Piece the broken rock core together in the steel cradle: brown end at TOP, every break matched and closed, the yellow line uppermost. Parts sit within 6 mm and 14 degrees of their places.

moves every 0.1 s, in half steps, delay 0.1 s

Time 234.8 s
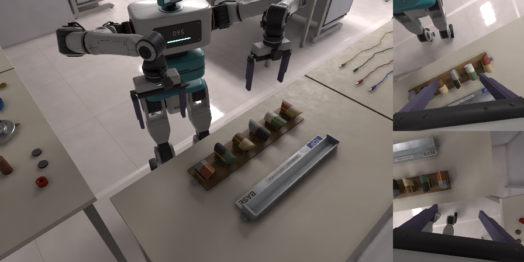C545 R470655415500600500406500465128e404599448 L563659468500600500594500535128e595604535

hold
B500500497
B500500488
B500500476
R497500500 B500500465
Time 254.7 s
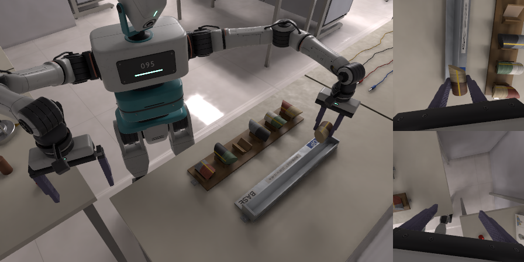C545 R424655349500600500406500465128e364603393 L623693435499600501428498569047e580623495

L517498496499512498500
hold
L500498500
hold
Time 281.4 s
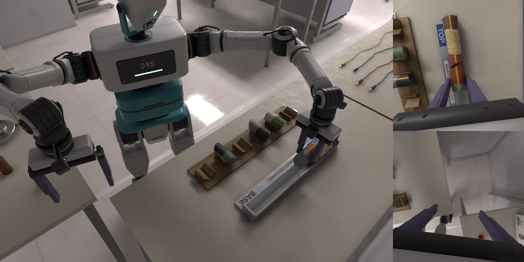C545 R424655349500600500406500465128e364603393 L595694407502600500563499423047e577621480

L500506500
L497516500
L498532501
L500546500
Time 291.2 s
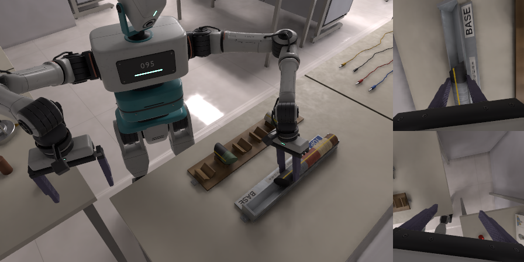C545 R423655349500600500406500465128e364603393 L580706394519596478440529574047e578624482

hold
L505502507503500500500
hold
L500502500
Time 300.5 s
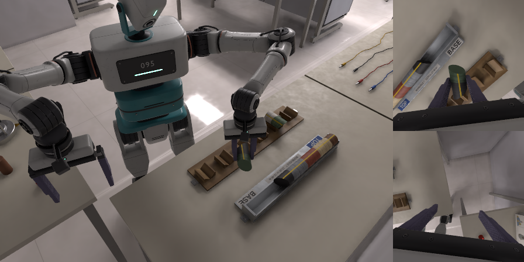C545 R424655350500600500406500465128e364603393 L540691402506600501400506505047e571616467

L563500441501564509500
L563502441501564509500
L555502446504562509500
L548502454505558507500
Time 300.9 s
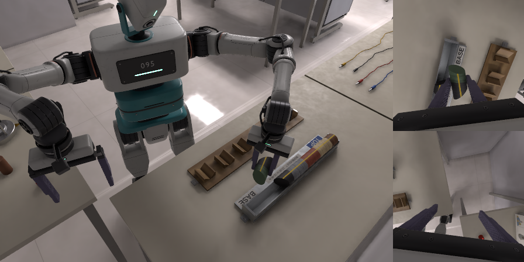C545 R424655350500600500406500465128e364603393 L556691387497600502417496556047e566621458

L533502467504544502500
L519500482503528500500
L507498493500514500500
hold
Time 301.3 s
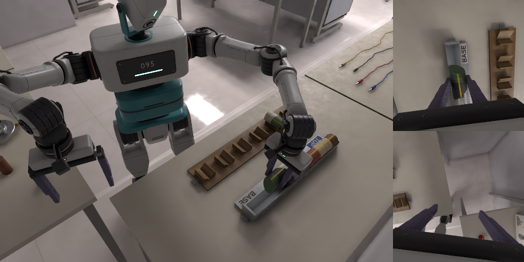C545 R424655349500600500406500465128e364603393 L563692381495600507435492576047e562623452

hold
L499496498
hold
L500500500
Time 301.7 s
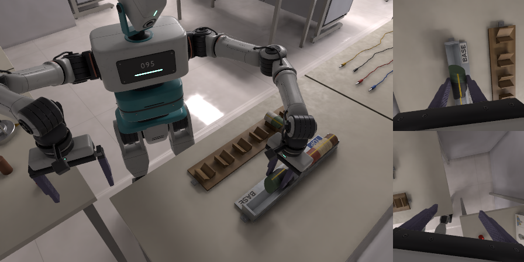C545 R424655349500600500406500465128e364603393 L563692381496600506437492577047e561623452

L500512500
L502526499
L502538499
L500546500
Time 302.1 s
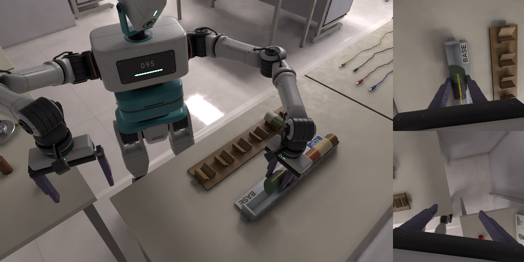C545 R424655350500600500406500465128e364603393 L563696381496600506437492577047e561625451

L498544501
L498534501
L500520500
L501510502
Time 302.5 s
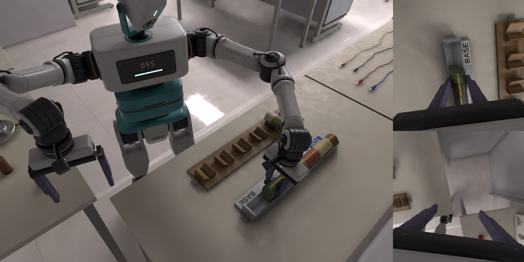C545 R424655349500600500406500465128e364603393 L563705381496600506437492577047e562629451

L505502504
L506500505
L505500504
hold
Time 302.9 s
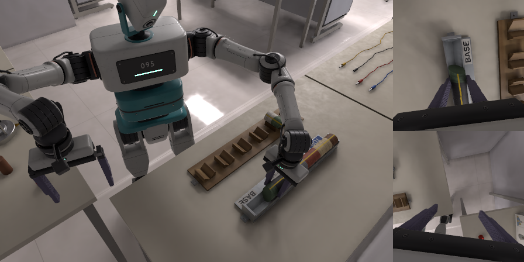C545 R424655350500600500406500465128e364603393 L564707381496600506437493577047e562630452

L501498502502500499500
hold
hold
L501500502502500499510
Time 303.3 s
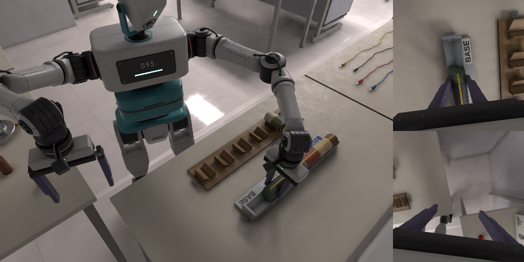C545 R423655349500600500406500465128e364603393 L564707381496600506437492577047e562630451

L501500502502500499508
hold
hold
hold
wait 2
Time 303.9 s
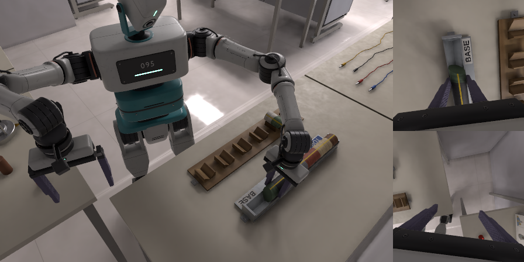C545 R423655349500600500406500465128e364603393 L564707381496600506437492577047e562630451

hold
hold
hold
L500494500
L500482500
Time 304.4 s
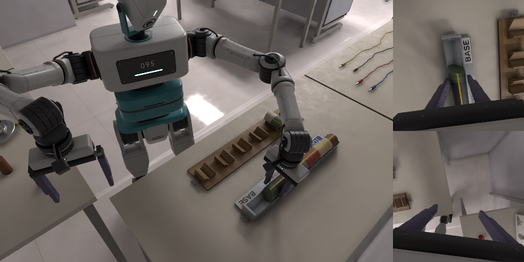C545 R424655350500600500406500465128e364603393 L564707382496600507437492577055e562629451

L500464500
L500444500500498500500
L503442510496486498500
L505454528493468493500
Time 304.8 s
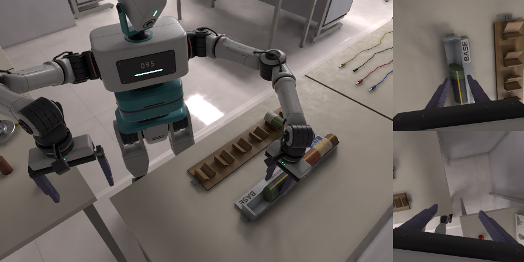C545 R424655350500600500406500465128e364603393 L564699382496600507436492577055e562626452

L512470555492454489507e547470577
L514482583491448487500e552470598
L514490603491446487500
L516492613494444487500
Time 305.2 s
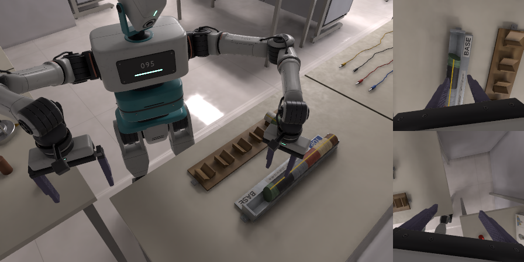C545 R423655350500600500406500465128e365603393 L567691396505600499413505549058e575619475

L519494617497444485500
L519496617498444484500
L517498618501442484500
L517498618503442483500
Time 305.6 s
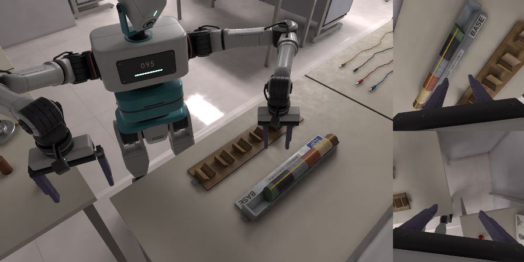C545 R423655350500600500406500465128e365603393 L570690418516599498402516513062e579620492

L519500617505444482500
L520502618506444484500
L518504612508444484500
L516504599510444486500
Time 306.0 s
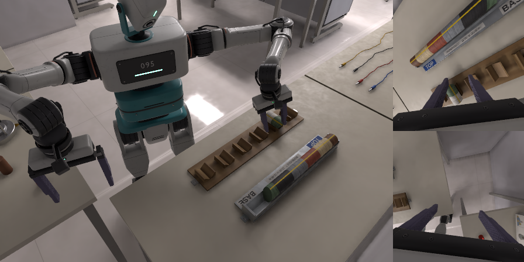C545 R423655350500600500406500465128e364603393 L574690444527596508409528471062e580625510

L514504578511454488500
L510502552509468491500
L505502528507482495500
L503500510504492499500
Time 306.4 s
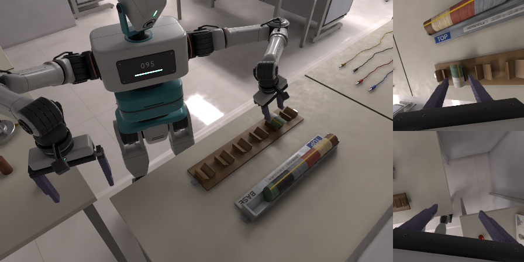C545 R423655350500600500406500465128e364603393 L577691462531593523426538444062e579629518

hold
L500500500500500500500
hold
hold
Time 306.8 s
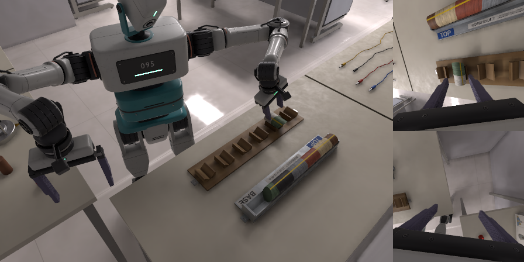C545 R423655350500600500406500465128e364603393 L577691463530592525429539442062e579629518

L503512500
L508526504
L513542508
L516552508498500501500
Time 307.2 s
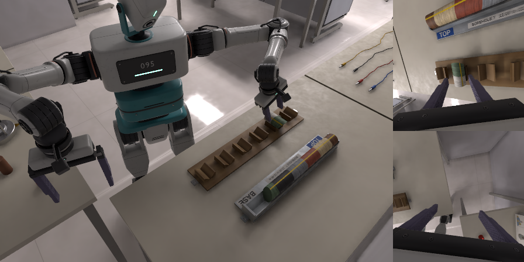C545 R423655350500600500406500465128e364603393 L578695463530592525429539442062e579630519

L514548510
L511538509
L509524506
L505514504500500500460
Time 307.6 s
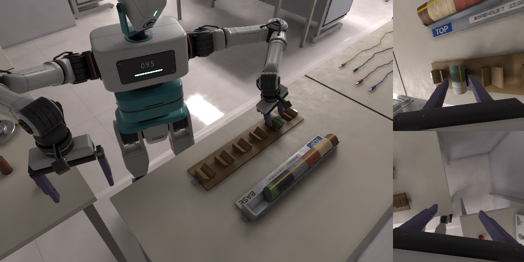C545 R424655350500600500406500465128e364603393 L581704465530592525429539442062e579632521

L501506504500500500460
L498502504500500500460
L497500502
L498500501500500500460
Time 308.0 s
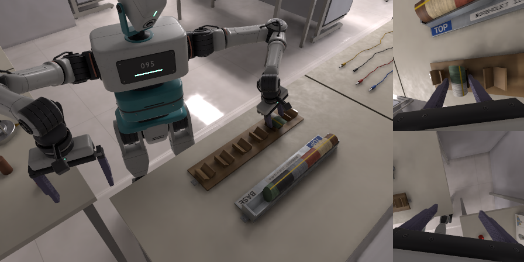C545 R423655350500600500406500465128e364603393 L582706466530592525429539442047e579632522

L498500501500500500490
L498500501500500500490
L498500501500500500490
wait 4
L497488500
L493472497
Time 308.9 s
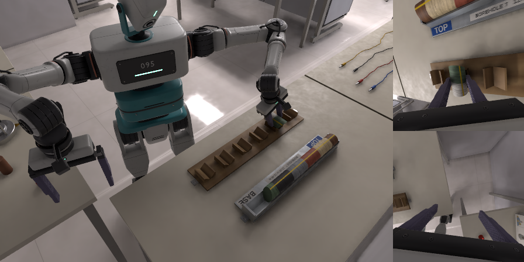C545 R424655350500600500406500465128e364603393 L581706466530592525429539442047e579632522

L491448487497496502500
L487432478495488503500
L482440457490470510500
L476458431484454516500e507468448
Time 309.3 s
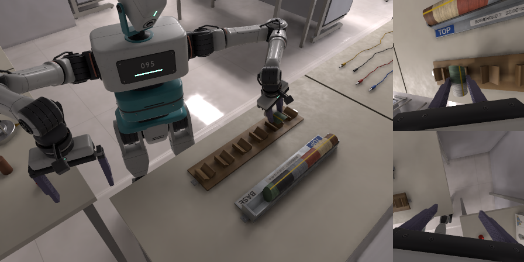C545 R424655350500600500406500465128e365603393 L579694463525594524432535435047e579630519

L471476403482448515500e509458433
L465488385478446513500
L462494377475446510500
L462496373474446508500
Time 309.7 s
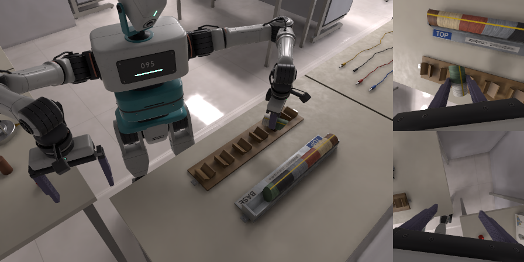C545 R423655349500600500406500465128e364603393 L572690440505599515461516409047e580622502

L460496371472446505500
L460498371471448504500
L460498371471448501500e487484433
L462498370472446498500
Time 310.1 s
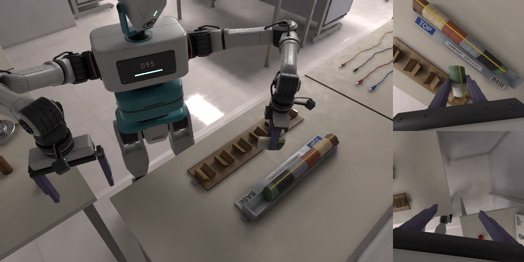C545 R424655349500600500406500465128e364603393 L564690416498600498496498400047e579620491

L460500371472446495500
L461502376473446492500
L465500385473448490500
L470500401475452488500
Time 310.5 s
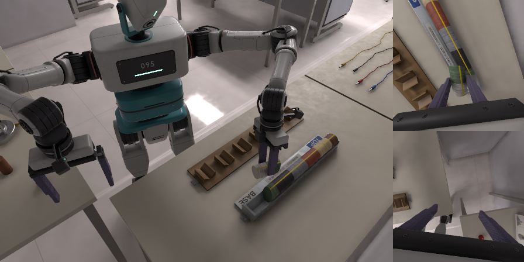C545 R424655349500600500406500465128e365603393 L554690384509597477541475412047e571617468

L478500430480464489500
L488500459488476494500e475494461
L495500482493488497500e486494480
hold
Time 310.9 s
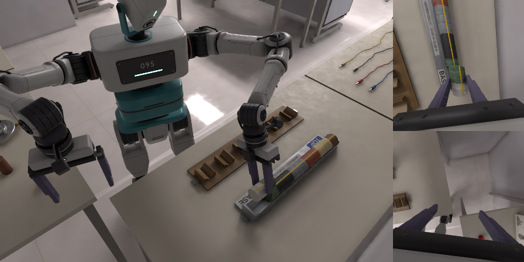C545 R424655349500600500406500465128e365603393 L550691371521593470559463428047e566615459

hold
L501496502
L500498500
L502512499500500497500
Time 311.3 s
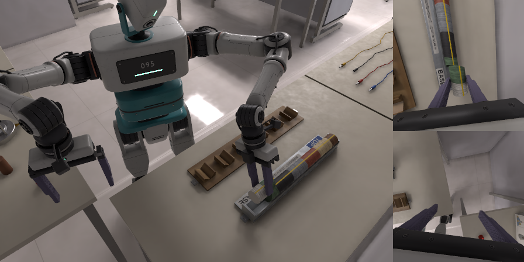C545 R424655349500600500406500465128e364603393 L550690371521593469559463429047e566616459

L500528497
L498542497502500499500
L494548495
L494542495
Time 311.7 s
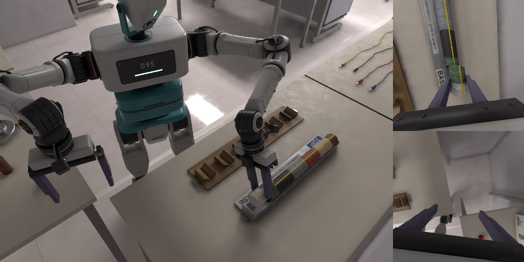C545 R424655349500600500406500465128e364603393 L550696370522593470559463428047e565618457

L495532496499500498500
L496518498
L498510501
L501504502
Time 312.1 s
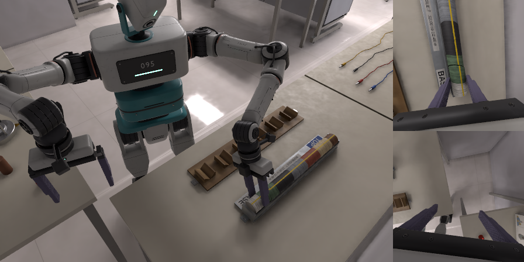C545 R424655349500600500406500465128e364603393 L549705369523593470559462428047e564622455

L505502504
hold
L502498503
hold
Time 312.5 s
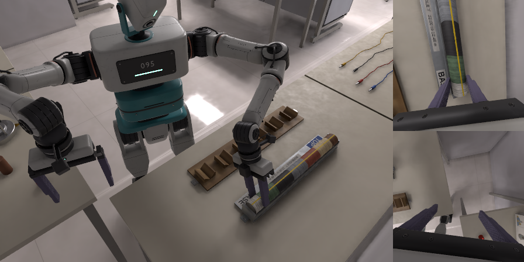C545 R423655349500600500406500465128e364603393 L549705370523593470558462428047e565622455

hold
L502500503500500500510
L502500503500500500508
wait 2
L501500502
hold
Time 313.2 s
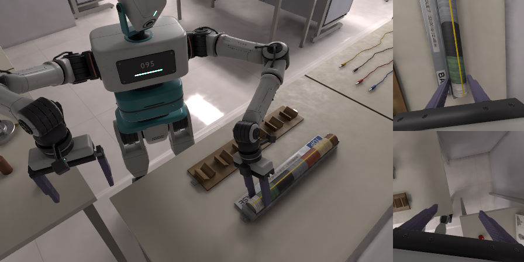C545 R424655350500600500406500465128e364603393 L550705370523592470558462428055e565622456

L498494501
L497484502
L496464505
L494444509e501466512
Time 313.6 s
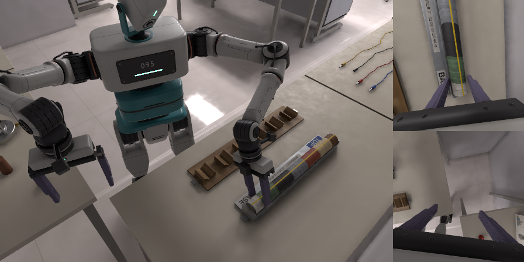C545 R424655350500600500406500465128e364603393 L550704370523592470558462428055e565622456

L495420506
L500400497
L503404493503500500540
L505426494503500500540
